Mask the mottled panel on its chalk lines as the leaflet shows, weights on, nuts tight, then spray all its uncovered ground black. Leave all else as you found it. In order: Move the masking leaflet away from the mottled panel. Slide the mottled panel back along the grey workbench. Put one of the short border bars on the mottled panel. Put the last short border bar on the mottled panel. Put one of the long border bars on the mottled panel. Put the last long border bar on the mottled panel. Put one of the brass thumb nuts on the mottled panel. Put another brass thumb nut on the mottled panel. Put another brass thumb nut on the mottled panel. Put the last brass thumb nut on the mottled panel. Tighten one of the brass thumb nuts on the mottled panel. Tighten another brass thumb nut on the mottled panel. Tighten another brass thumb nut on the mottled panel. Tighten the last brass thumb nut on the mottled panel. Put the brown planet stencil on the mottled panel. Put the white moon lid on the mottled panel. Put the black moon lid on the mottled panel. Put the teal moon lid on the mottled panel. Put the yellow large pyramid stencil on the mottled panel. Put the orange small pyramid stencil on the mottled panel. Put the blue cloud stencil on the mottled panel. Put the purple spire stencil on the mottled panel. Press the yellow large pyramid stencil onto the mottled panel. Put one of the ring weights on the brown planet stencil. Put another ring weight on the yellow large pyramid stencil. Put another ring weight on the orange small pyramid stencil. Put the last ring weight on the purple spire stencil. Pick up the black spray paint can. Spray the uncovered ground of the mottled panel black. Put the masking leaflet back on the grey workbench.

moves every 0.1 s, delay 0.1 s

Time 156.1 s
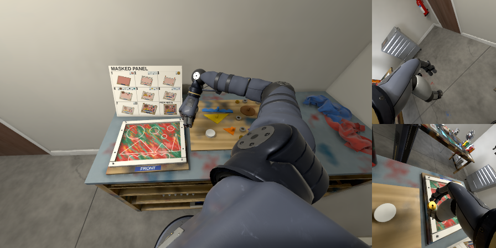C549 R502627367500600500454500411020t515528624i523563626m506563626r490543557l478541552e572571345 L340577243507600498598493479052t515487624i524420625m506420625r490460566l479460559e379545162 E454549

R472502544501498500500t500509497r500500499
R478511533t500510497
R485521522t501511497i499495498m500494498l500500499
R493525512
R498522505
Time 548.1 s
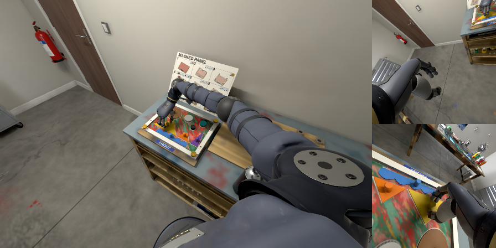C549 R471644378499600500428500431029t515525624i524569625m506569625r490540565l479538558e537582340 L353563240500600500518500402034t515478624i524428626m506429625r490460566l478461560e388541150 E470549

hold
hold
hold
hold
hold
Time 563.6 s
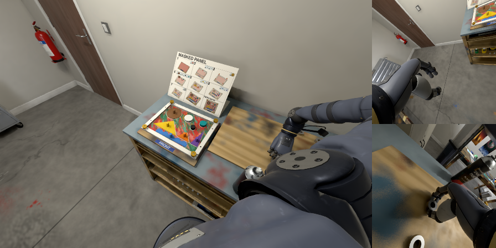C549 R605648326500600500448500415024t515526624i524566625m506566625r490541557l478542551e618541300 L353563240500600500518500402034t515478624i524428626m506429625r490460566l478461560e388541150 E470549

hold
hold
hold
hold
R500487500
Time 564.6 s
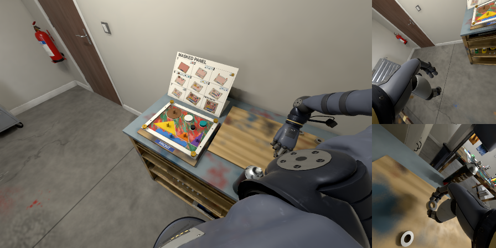C549 R602633329500600500445500416024t515526624i524566625m506566625r490543556l478542551e619533294 L353563240500600500518500402034t515478624i524428626m506429625r490460566l478461560e388541150 E470549

R446491534500516500500
R444498535500517501500
R444500535500517501500
R444499535500517500500
R444499535501517500500
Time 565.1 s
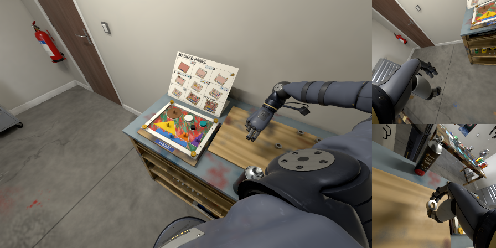C549 R573627346500600500423500436024t515526624i524566625m506566625r490543556l478542551e617542302 L353563240500600500518500402034t515478624i524428626m506429625r490460566l478461560e388541150 E470549

R444500535501517501500
R444500535501517501500
R444501535501517500500
R444500535501517500500e473526529
R443500535501517500500e470523528
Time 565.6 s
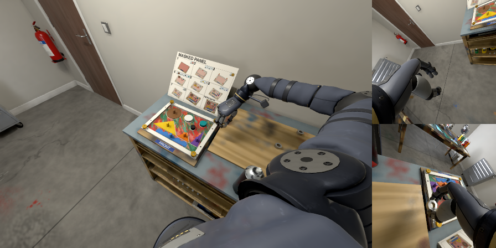C549 R542627365500600500407500464024t515526624i524566625m506566625r490543556l478542551e608560316 L353563240500600500518500402034t515478624i524428626m506429625r490460566l478461560e388541150 E470549

R443500535501517500500e466521528
R444501535501517500500e463519527
R444500535501517500500e460515526
R444501535501517500500e457513524
R444501535501517500500e453509523
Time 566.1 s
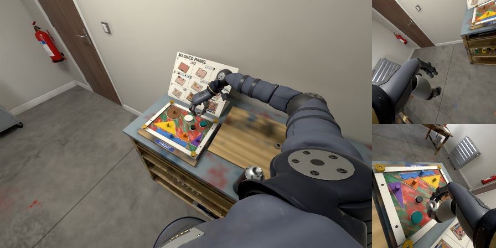C549 R511627384500600499400500495024t515526624i524566625m506566625r490543556l478542551e588571331 L353563240500600500518500402034t515478624i524428626m506429625r490460566l478461560e388541150 E470549

R445502535501517500500e450506521
R447507534502516500500e448505518
R453513530502514500500
R468518521502510499500
R484520511501506499500
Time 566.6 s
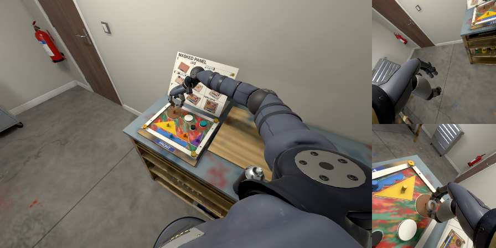C549 R482630401500600499403500525024t515526624i524566625m506566625r490543556l478542551e560575341 L353563240500600500518500402034t515478624i524428626m506429625r490460566l478461560e388541150 E470549

R495513504
R500505501
hold
R501500500501500500500
hold
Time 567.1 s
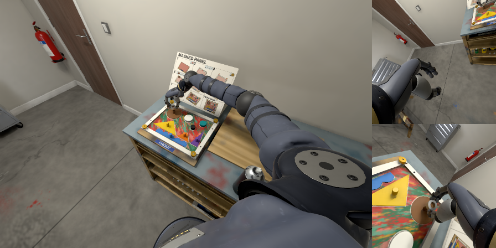C549 R477635404500600500405500530024t515526624i524566625m506566625r490543556l478542551e553577342 L353563240500600500518500402034t515478624i524428626m506429625r490460566l478461560e388541150 E470549

R500500500
hold
hold
hold
R501504501
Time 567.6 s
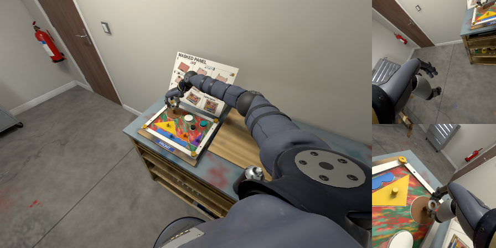C549 R478635404500600500405500530024t515526624i524566625m506566625r490543556l478542551e554577342 L353563240500600500518500402034t515478624i524428626m506429625r490460566l478461560e388541150 E470549

R502509501
R501509500
R500507500
R500506500
R500505500
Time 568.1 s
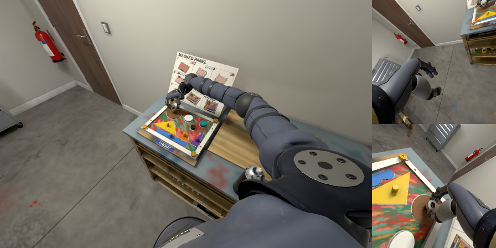C549 R478639405500600500405500530024t515526624i524566625m506566625r490543556l478542551e553579341 L353563240500600500518500402034t515478624i524428626m506429625r490460566l478461560e388541150 E470549

R500503500
hold
hold
hold
hold
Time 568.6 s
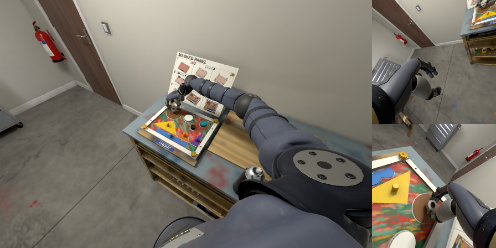C549 R478640405500600500405500530024t515526624i524566625m506566625r490543556l478542551e553579341 L353563240500600500518500402034t515478624i524428626m506429625r490460566l478461560e388541150 E470549

hold
hold
hold
hold
hold
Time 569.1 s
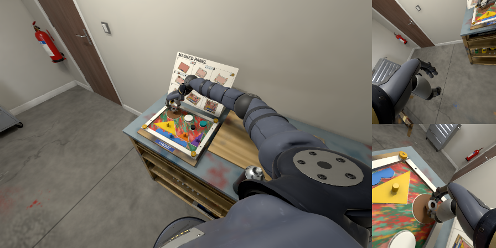C549 R478640405500600500405500530024t515526624i524566625m506566625r490543556l478542551e553579341 L353563240500600500518500402034t515478624i524428626m506429625r490460566l478461560e388541150 E470549

Ri500495499m500496499
hold
hold
hold
hold
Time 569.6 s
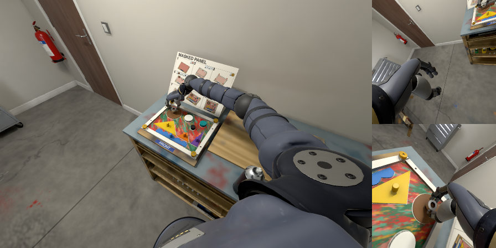C549 R478640405500600500405500530024t515527624i524566625m506566625r490543556l478542551e553579341 L353563240500600500518500402034t515478624i524428626m506429625r490460566l478461560e388541150 E470549

hold
hold
hold
hold
R500508499
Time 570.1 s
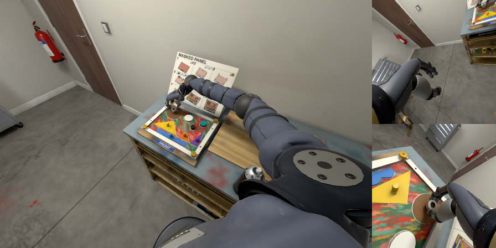C549 R478640405500600500405500530024t515527624i524566625m506567625r490543556l478542551e553579341 L353563240500600500518500402034t515478624i524428626m506429625r490460566l478461560e388541150 E470549

R500516499
R500514499
R500507499t501508498i499496499m500496499
R500503499t500503500i500499500m500499500
Rt500499500i500501500m500501500
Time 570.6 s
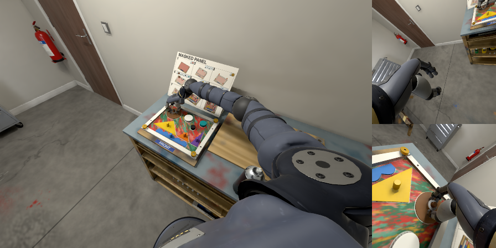C549 R478646404500600500405500530024t515527624i524566625m506567626r490543556l478542551e551582340 L353563240500600500518500402034t515478624i524428626m506429625r490460566l478461560e388541150 E470549

R500501499499500500500t500498500i500502500m500502500
R500501500t500497500i500504500m500503500
Rt500496500i500505500m500504500
Rt500494500i500506500m500507500r500500503l500499501
Rt500496500i499505500m500507500r500499504l501498506
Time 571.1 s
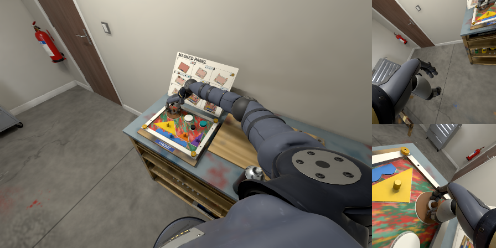C549 R478646404500600500405500530031t515523624i524570626m506569625r490543556l478542551e551582340 L353563240500600500518500402034t515478624i524428626m506429625r490460566l478461560e388541150 E470549

Rr500498507
Ri500501500m500503500l500499503
R500498500r500500503l500500502
R500487500r500500502l500500502
R502474499t500498500i500502500r500500502
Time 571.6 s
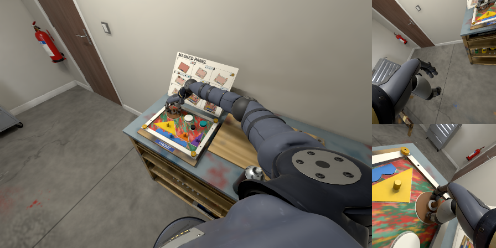C549 R478646404500600500405500530041t515519624i524574626m506577625r490541563l478539557e551582340 L353563240500600500518500402034t515478624i524428626m506429625r490460566l478461560e388541150 E470549

R512463495501497501500l500500502
R526460489500494500500r500499501e536481500
R542470482499491500500r500499501e546484494
R555484477499488500500e553489486
R561495475499487500500m500499500
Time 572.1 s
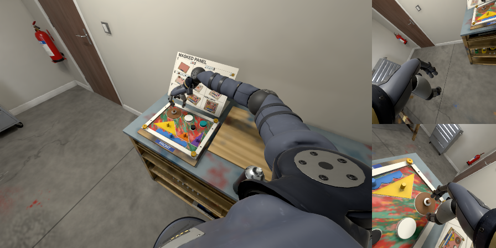C549 R488629400500600500402500522044t515518624i524576626m506577625r490540566l478539560e567574340 L353563240501600500518500402034t515478624i524428626m506429625r490460566l478461560e389541150 E470549

R561498474499487501500
R561500473499486500500
R561500474499486500500
R561501474499486500500
R561501474499486500500
